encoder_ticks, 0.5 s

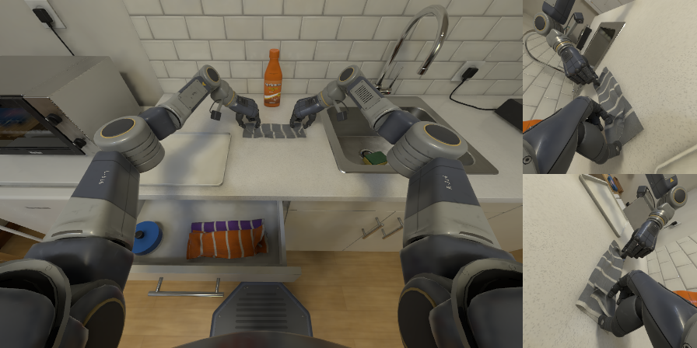R joints 18 88 -84 24 123 -73 -96, 709 -157 928, 30 3 -95, 1 100 3, 21, tips 15 22 125, 15 72 125, 6 44 74, -10 40 66, -21 39 60. L joints 6 89 -85 21 -58 68 91, 711 46 928, 29 -4 -96, 1 100 -4, 21, tips 15 -22 124, 15 -72 126, 6 -44 74, -10 -40 66, -22 -39 60. Torso joints 513. Base. Head 0 52. Camera 111 -1 1368, 62 0 -79, 0 -100 0
2257,3053,1089,2317,3446,1219,961,21,15,22,125,15,72,125,6,44,74,-10,40,66,-21,39,60,2121,3056,1077,2289,1388,2818,3085,21,15,-22,124,15,-72,126,6,-44,74,-10,-40,66,-22,-39,60,513,0,0,2048,2047,2634

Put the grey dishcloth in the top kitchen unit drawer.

2251,3046,1091,2306,3443,1221,953,21,15,22,124,15,72,126,6,44,74,-10,40,66,-21,39,60,2114,3049,1078,2274,1389,2817,3075,21,15,-22,125,15,-72,126,6,-44,74,-10,-39,65,-21,-39,60,513,0,0,2048,2047,2634
